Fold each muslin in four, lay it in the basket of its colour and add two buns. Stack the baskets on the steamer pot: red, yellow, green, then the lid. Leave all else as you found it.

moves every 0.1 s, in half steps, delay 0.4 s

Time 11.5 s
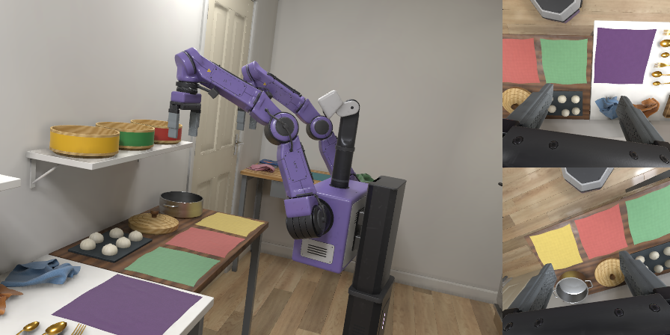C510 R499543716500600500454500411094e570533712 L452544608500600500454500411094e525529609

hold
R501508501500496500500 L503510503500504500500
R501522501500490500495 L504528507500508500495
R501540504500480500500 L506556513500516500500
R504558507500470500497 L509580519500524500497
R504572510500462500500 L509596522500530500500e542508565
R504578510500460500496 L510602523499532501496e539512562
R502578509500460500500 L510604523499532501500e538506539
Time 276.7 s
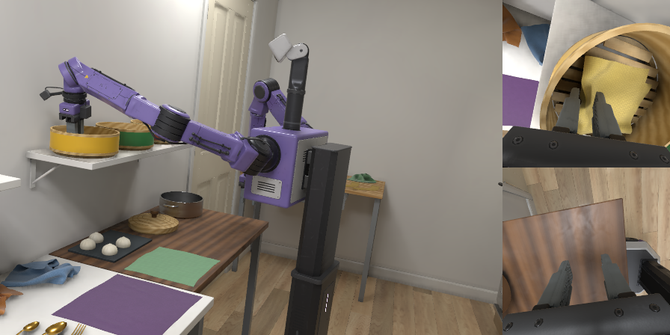C510 R511637786503600509595500470044e515504751 L368559615498598519517482597022e446531583

L501490501
L501478501
L503460506
L504450510
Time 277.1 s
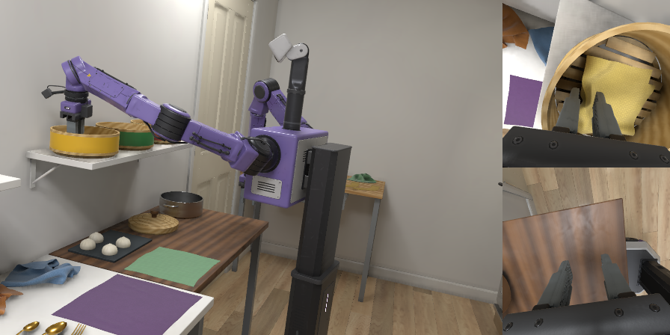C510 R511637786503600509595500470044e515504751 L368558615497599515517486597022e446531583

L501452516501504507500
L494462524501506516495
L489478529501510526500
L484488533502512533491
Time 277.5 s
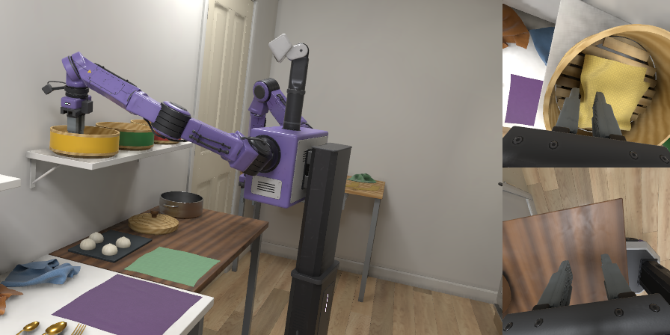C510 R510637786503600509595500470044e515504751 L368554615497599515517486597022e446529584

L481494536505516536500
L479498540505516539497
L479498543505516539500e510530467
L479500543506516540500
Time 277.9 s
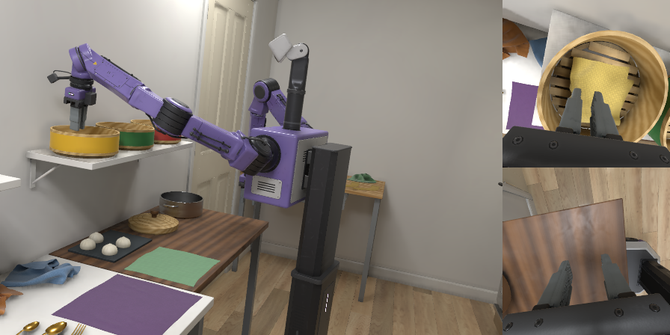C510 R511637786503600509595500470044e515504751 L367548619488598516522487597012e446527585

L479500543506516540500
L479500540505516539492
L481506536504514534500
L483512534503512530500
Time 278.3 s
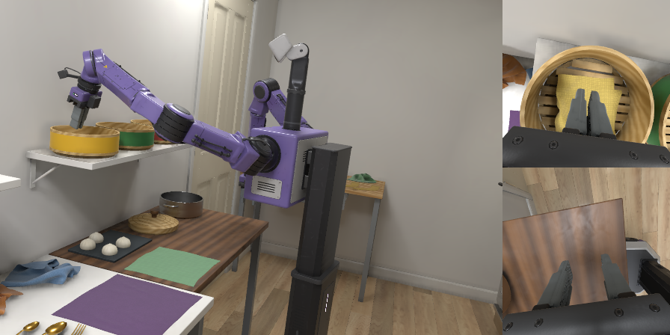C510 R511637786503600509595500470044e515504751 L364547626467592521534491594008e449530579

L481526530502508520500
L483536526
L483538518
L489532512
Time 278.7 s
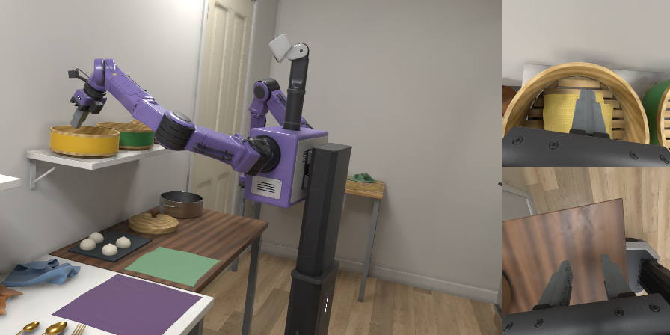C510 R511637786503600509595500470044e515504751 L360548633450582527544498590000e450535574

L494518505
hold
hold
hold
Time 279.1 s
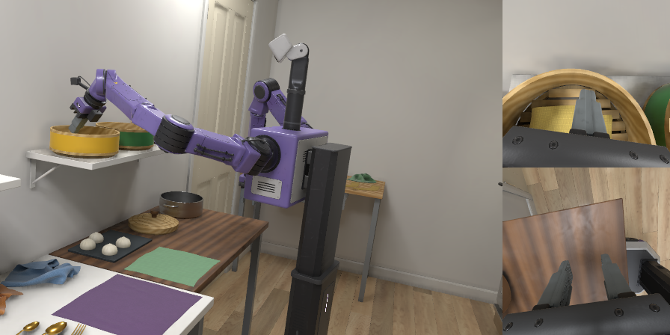C510 R510637786503600509595500470044e515504751 L357554637445579528546500589000e450538573

L500504500501504501500
L501506501501510501500
L501510501503518503500
L503512500503524503500
L503516500503526503500
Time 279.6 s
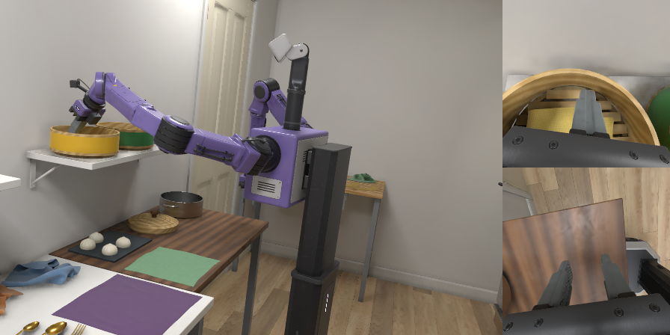C510 R511637786503600509595500470044e515504751 L357555638445579528546500589000e450538573

L503516500503526503500
L501516501501520501500
L501514501501514501500
L501512501
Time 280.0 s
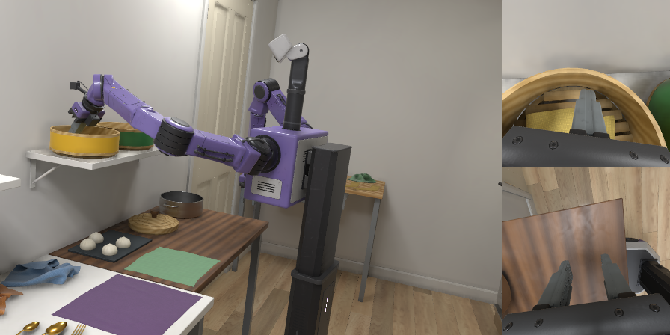C510 R511637786503600509595500470044e515504751 L357557638447578534554500584000e451539572

L500510500
L500508500
L501508499
hold
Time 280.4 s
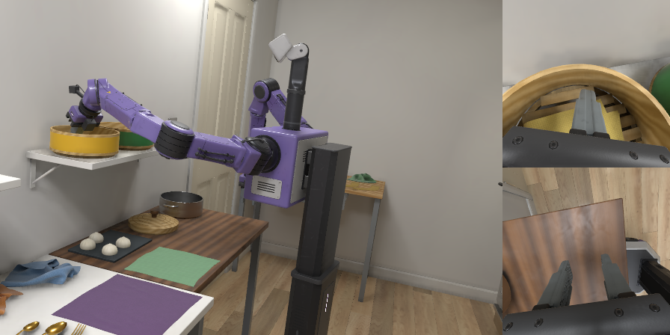C510 R510637786503600509595500470044e515504751 L357560638451577542565500576000e451541571

hold
hold
hold
L500502500
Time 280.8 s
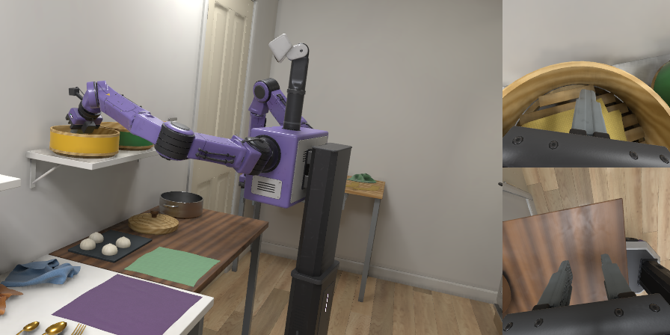C510 R511637786503600509595500470044e515504751 L357561638451576542565500576000e451542570

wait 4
L499502501
hold
hold
L503502503
L505502506
L507502507
L508502509
L508502509
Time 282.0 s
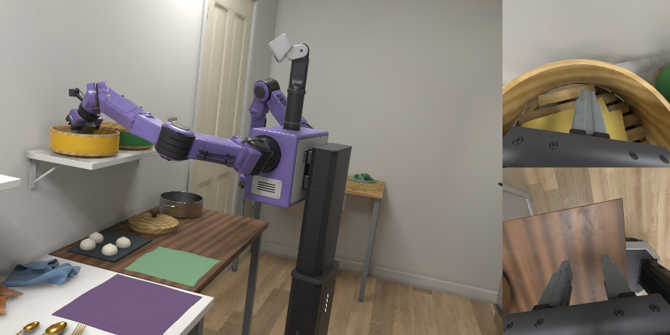C510 R511637786502600509595500470044e515504751 L357562638451576542565500576000e452542570

L508502509
L504502507
hold
hold
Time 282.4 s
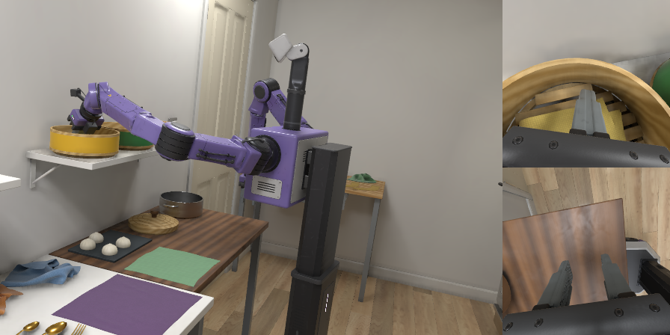C510 R511637786503600509595500470044e515504751 L358562639451576542565500576000e452542570

hold
L504502502
L508502503
L510502505
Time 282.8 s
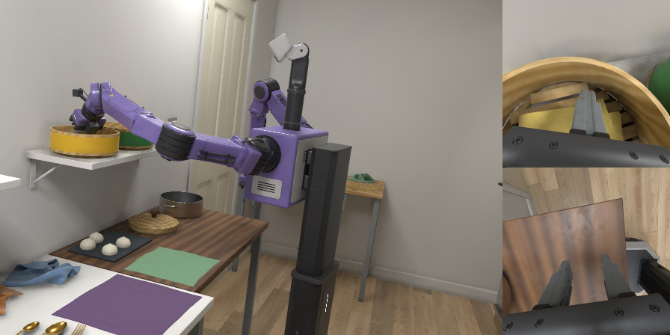C510 R511637786502600509595500470044e515504751 L359562640451576542565500576000e452542570

L510502505
L511502503
L511502503
L511502503
L511502503
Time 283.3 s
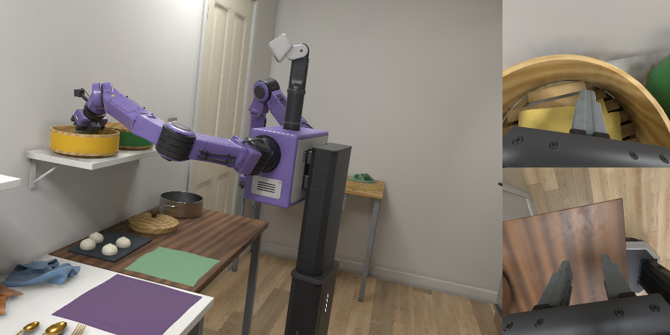C510 R511637786503600509595500470044e515504751 L361562641451576542565500576000e452542569

hold
hold
hold
hold
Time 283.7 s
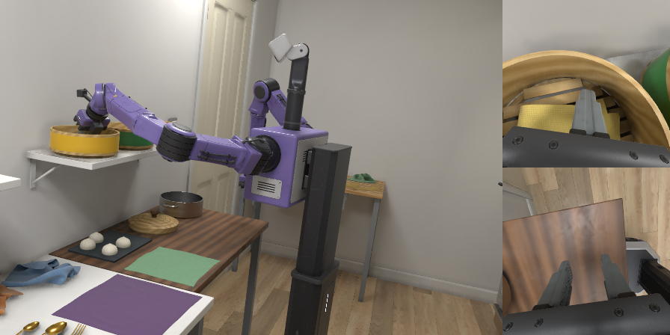C510 R511637786503600509595500470044e515504751 L362562641451576542565500576000e453542568

L497502497
L495502494
L492502491
L492502491
L491502490
L492502491
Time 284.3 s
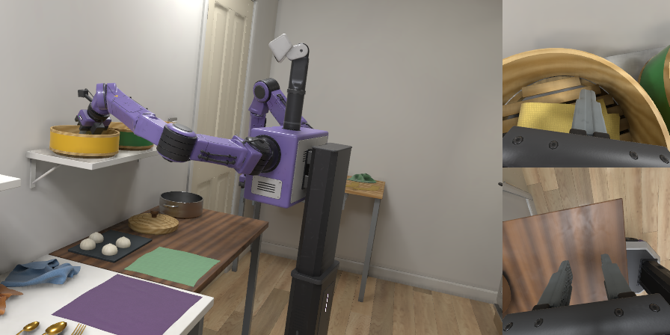C510 R511637786503600509595500470044e515504751 L363562641451576542565500576000e453542568

L491502490
L492502491
L493502493
hold
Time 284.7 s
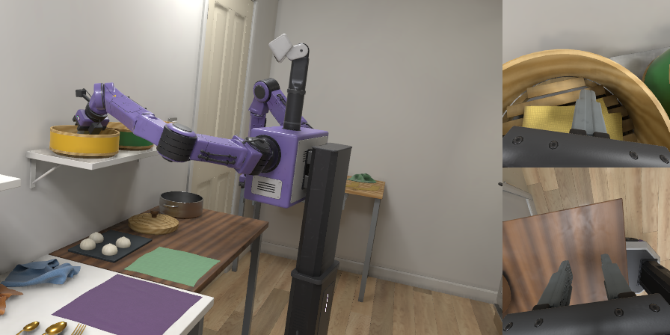C510 R511637786502600509595500470044e515504751 L362562640451576542565500576000e453542568

hold
hold
L503494497
L506484495
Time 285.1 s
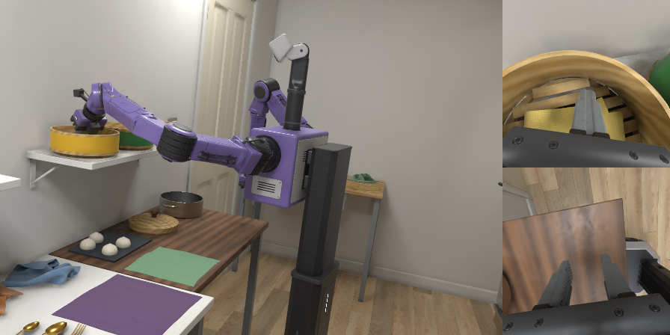C510 R511637786502600509595500470044e515504751 L361562638451576542565500576000e453542568

L509470492
L512462492500498500500
L513462494500492497500
L512466495502482496510
L510476496503472492507e498494504
L507482496505464488506e494494508
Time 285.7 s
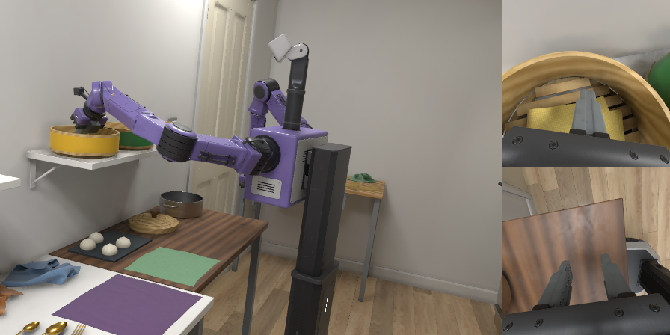C510 R510637786503600509595500470044e515504751 L361560638451576542565500576000e454542568

L504488496505460485500
L504488496504458486504
L504486496505456488500
L509486498505456488503
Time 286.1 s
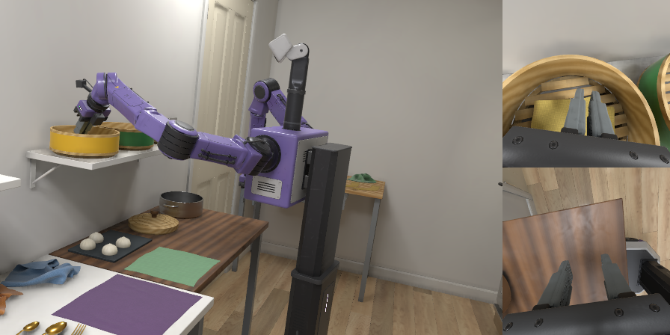C510 R511637786503600509595500470044e515504751 L363554636449577539558498581006e454540568

L507486496505456488500
L507488496504458486500
L506488497505458485500
L507488499505458485505
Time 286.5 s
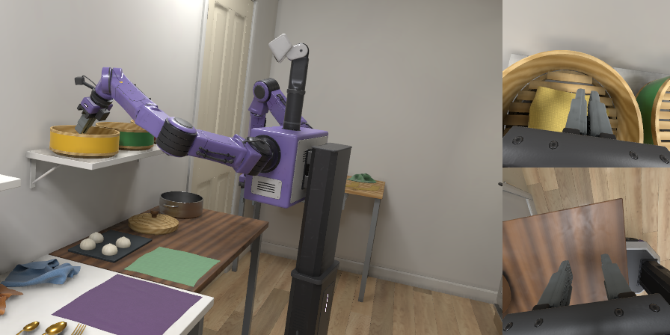C510 R510637786503600509595500470044e515504751 L364552636448581528536491593007e452538570

L507488499505458485500
L509490498504458486500
L507492499505458488500
L507494499505456488504e490480528
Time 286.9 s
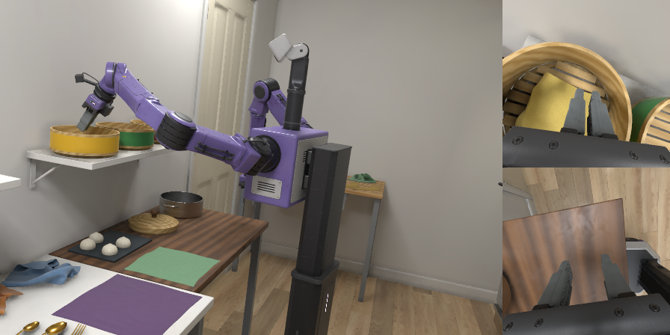C510 R511637786503600509595500470044e515504751 L365549635449584517510486599010e451534573

L507496502505456488500
L507496502505456485500
L507498502505458488500
L506500500503458489504
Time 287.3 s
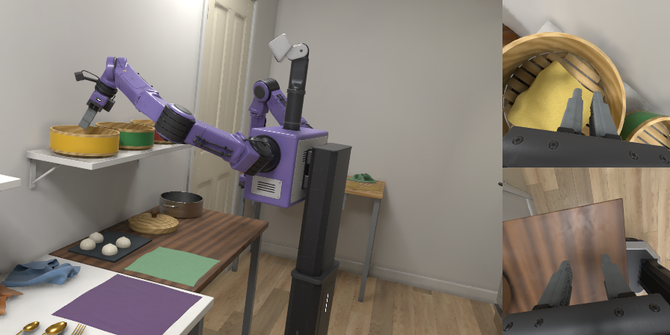C510 R511637786503600509595500470044e515504751 L367548635453588507483483597015e449530578

L507504502503456489500
L504504502503456489500
L505504503502456490500
L505506503502456490504e491486532
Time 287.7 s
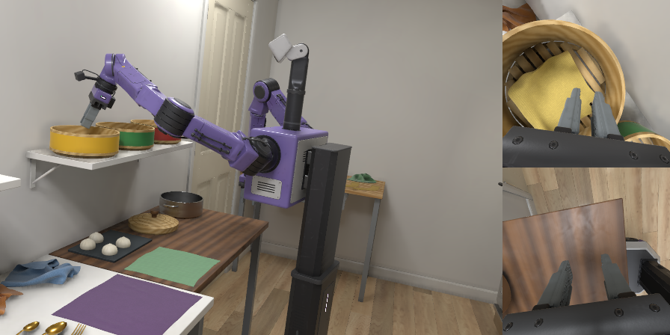C510 R510637786503600509595500470044e515504751 L368547635460592498457483588019e448526583

L505508503502456490500
L504510504505456490500
L504510504505456490500
L504510504505456490504
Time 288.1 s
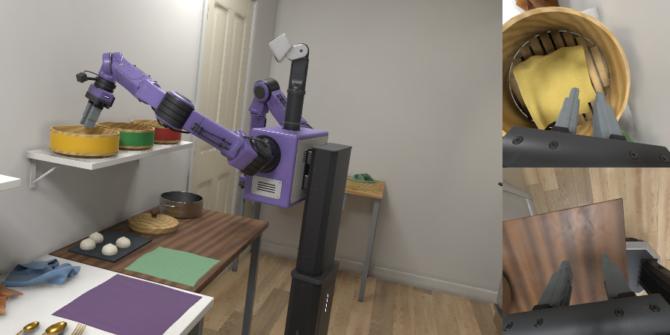C510 R511637786503600509595500470044e515504751 L369548635468594491434485573023e447522589

L505510506502458490500
L504510507502458490500
L504510507502456490500
L504512507505456490503
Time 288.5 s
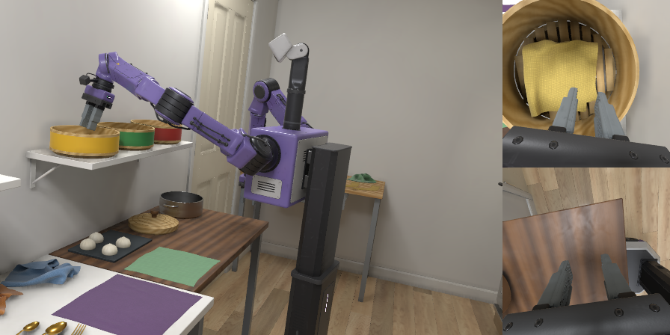C510 R510637786503600509595500470044e515503751 L369549636477596485416488553027e446520594

L505512506505456490500
L505512506505458490500
L504508504503464492500
L501506504502472493500
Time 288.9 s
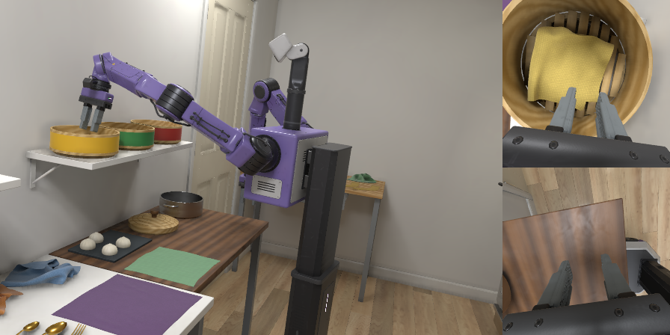C510 R511637786503600509595500470044e515503751 L370551637487597482404492528031e445517601

hold
hold
L501500501
L503500500500500500500
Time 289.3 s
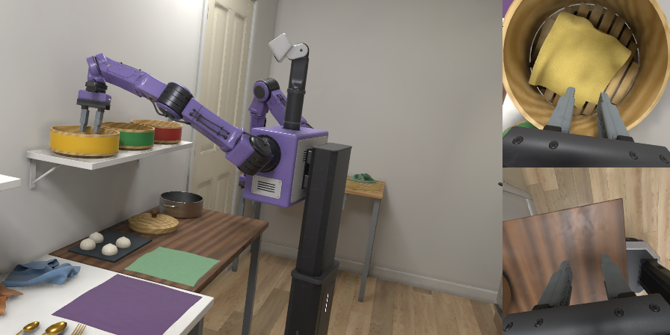C510 R511637786503600509595500470044e515503751 L371553638497598482400498503034e444517607

hold
hold
L500506500497498500503
L499512501493494498504
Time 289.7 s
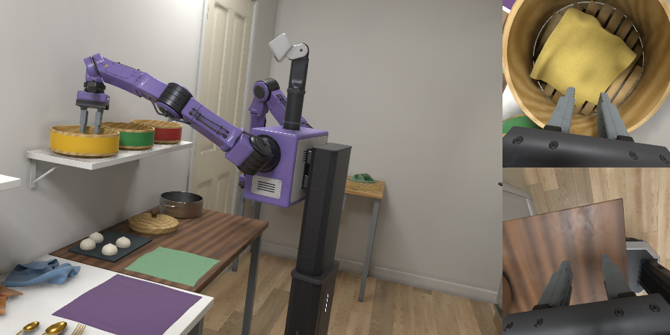C510 R511637786503600509595500470044e515503751 L371553639500598483400500496034e443517610

L500520503489492499500
L498524504486490499500
L500526506484490501500e490512522
L500526506486490499500
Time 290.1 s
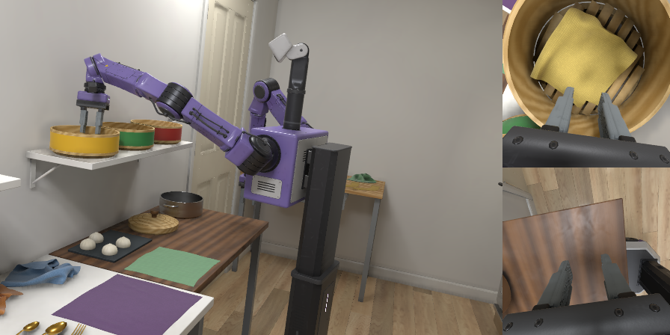C510 R511637786503600509595500470044e515503751 L371554639500598482400500495038e443517610

L500522503
L499516501496496498500
L500514500
L500512500
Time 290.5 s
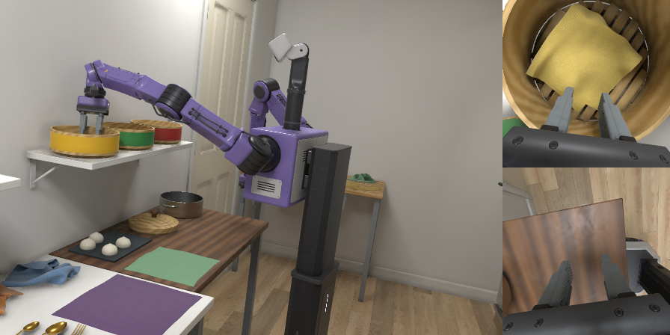C510 R511637786503600509595500470044e515503751 L371558639502596474401499489038e442518613

L501512499
L501508499
hold
hold
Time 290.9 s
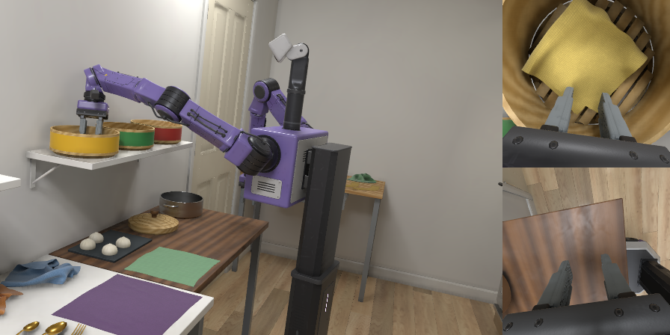C510 R511637786503600509595500470044e515503751 L371562640504596471401500487038e441520615

L500500500
hold
hold
hold
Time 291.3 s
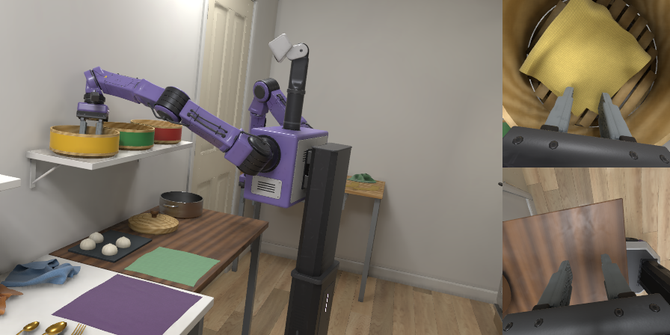C510 R511637786503600509595500470044e515503751 L371563640504596471401500487038e441521614

L500502500
hold
hold
hold
L500502500
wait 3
L500502500500500500495
hold
hold
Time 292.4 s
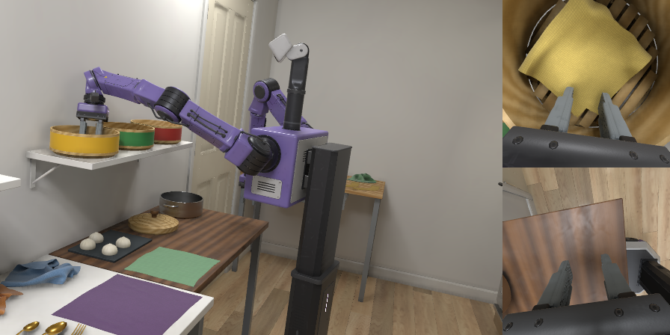C510 R511637786503600509595500470044e515503751 L371563640504596471401500487038e441521614

hold
L500502500499500501495
hold
hold
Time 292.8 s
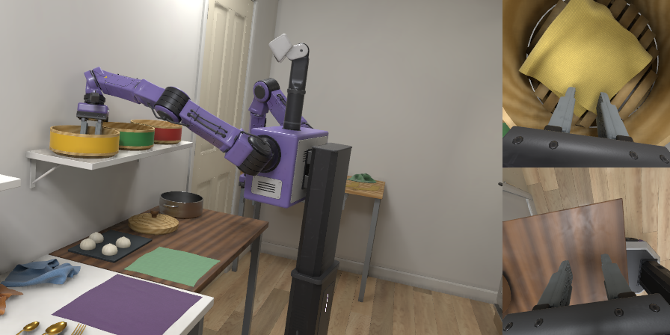C510 R511637786502600509595500470044e515503751 L371563640504596471401500487033e441521614

hold
L497502500500500500495
hold
L500504500500500500497
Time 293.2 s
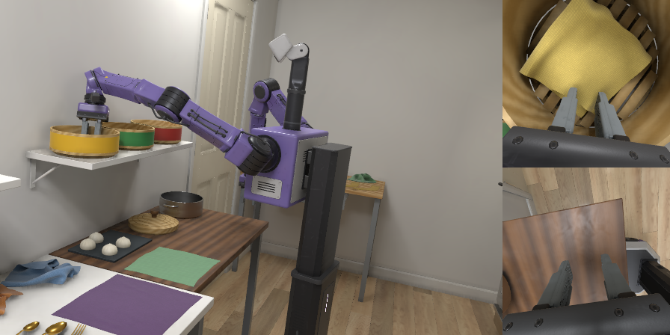C510 R511637786502600509595500470044e515503751 L371563640503596471401499487028e441520614

L500502500
hold
hold
L500502500500500500494
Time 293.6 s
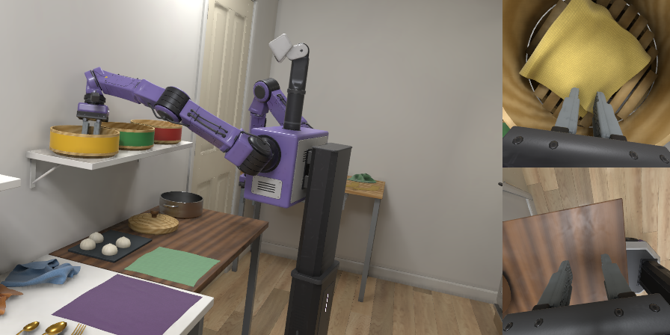C510 R511637786502600509595500470044e515504751 L371563640503596471401499487021e441521614

hold
hold
hold
hold
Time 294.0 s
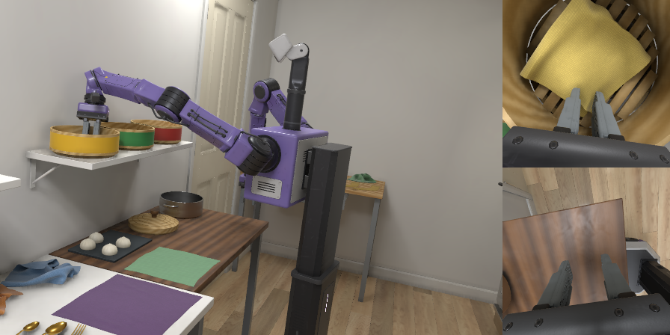C510 R511637786502600509595500470044e515503751 L371563640503596471401499487015e441520614

L499498499
L499492499
hold
L500494500
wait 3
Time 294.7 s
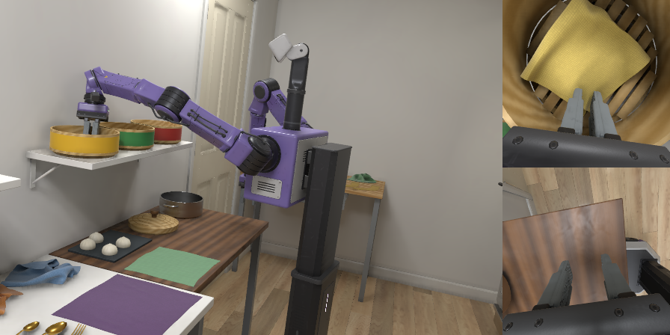C510 R511637786503600509595500470044e515504751 L371562640503596471401499487015e441520614

L501492499500500500503
L502482496
L503470492
L506460489501502501504
L509458489505512503500
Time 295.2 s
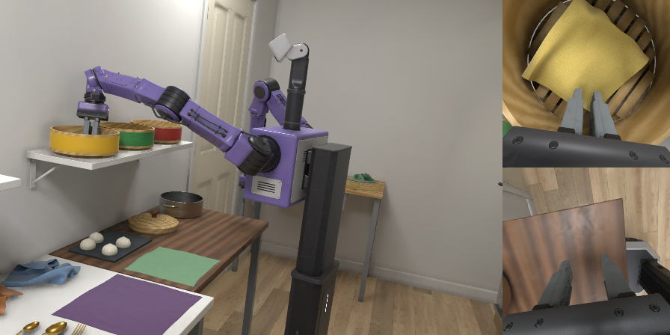C510 R511637786503600509595500470044e515503751 L371562640503596471401499487015e441520615

L513462491512524508503
L515466492515532511500e518486422
L519466494518534514504
L519464494516534515500
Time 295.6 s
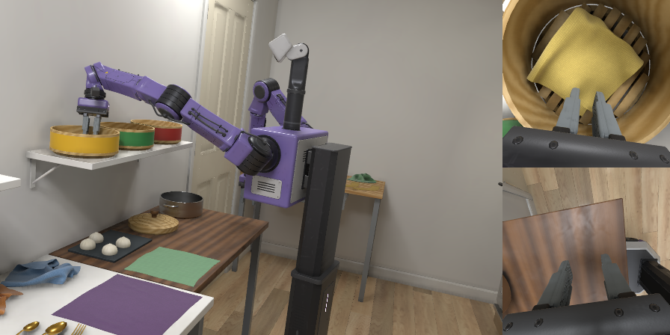C510 R510637786503600509595500470044e515503751 L371558639503596471401499487022e442519615

L519466497516534512500
L516472497512528511500
L511478498510522508500
L507486499507512505500
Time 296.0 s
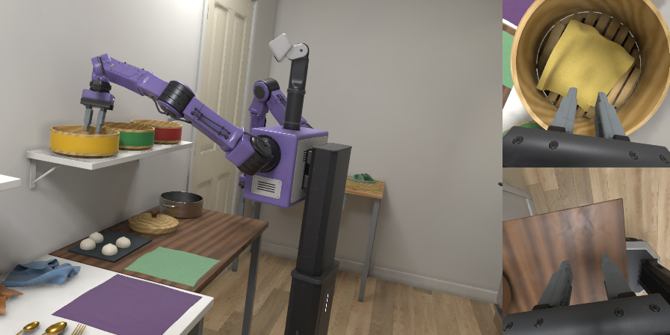C510 R511637786503600509595500470044e515503751 L374551637492598480400493506029e446515599

L503494500504506502500
hold
L500500500
hold
